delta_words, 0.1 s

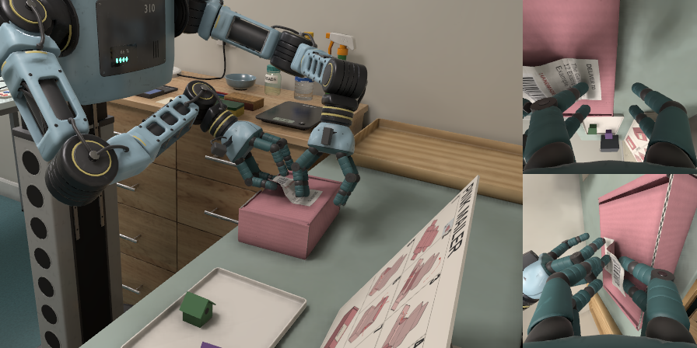R 59 407 964, 78 52 -35, -48 85 21, 22, tips 18 -19 130, 19 19 130, -19 23 130, -19 -19 131. L 137 421 912, -14 93 -35, 91 -2 -41, 57, tips 18 37 131, 19 -36 131, -19 -37 131, -19 37 131. Base. Camera 1313, 2 39 92, 100 -5 0

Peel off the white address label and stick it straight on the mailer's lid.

R left 2 down 2 away 2 tipaway 2 tipleft 4 open 1t500500501i500500501m500504500r500499500 L right 1 down 8 tipnear 1 tipright 1 open 2t500500500i500498502m500500500r500500500 B500500500
